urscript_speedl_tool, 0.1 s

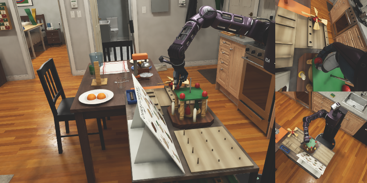R 183 452 1073, -15 97 -21, 53 26 81, 18, tips 12 23 104, 20 54 105, 5 55 105, -9 36 47, -18 35 42. Base. Camera 617, -2 40 91, 100 5 0

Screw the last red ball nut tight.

speedl(in_tool([-0.002, -0.003, -0.004, 0.00, -0.15, -0.66]), a=5)
rq_move(245)
set_thumb([-0.007, -0.011, 0.006])
set_index([0.000, 0.000, 0.000])
set_middle([0.000, 0.000, 0.000])
set_ring([0.000, 0.000, 0.000])
set_little([0.000, 0.000, 0.000])
set_base([0.000, 0.000, 0.00])
